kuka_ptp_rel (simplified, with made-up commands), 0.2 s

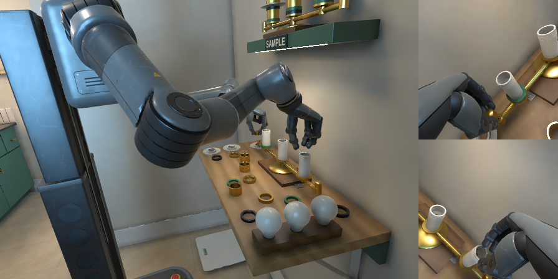R joints 16 53 -34 116 26 -67 48, 562 -231 162, -1 0 -100, 100 5 -1, 19, tips 17 29 123, 25 64 124, 6 65 124, -13 40 66. L joints 21 26 -36 98 19 -63 24, 600 105 104, 1 0 -100, -94 35 -1, 12, tips 16 -31 124, 25 -60 125, 6 -59 125, -14 -43 57. Torso joints 778. Base. Camera 124 -769 421, 26 91 -33, 95 -31 -9

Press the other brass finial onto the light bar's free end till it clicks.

R: GRIP(20.2)
R: SET_thumb({thumb_x 0.0, thumb_y -1.2, thumb_z 1.3})
R: SET_index({index_x -0.1, index_y 1.9, index_z 0.5})
R: SET_ring({ring_x 0.1, ring_y 0.0, ring_z 1.1})
L: PTP_REL {A1 0.18, A2 -1.71, A3 -0.32, A4 -3.23, A5 -2.85, A6 1.45, A7 2.46}
L: GRIP(0.4)
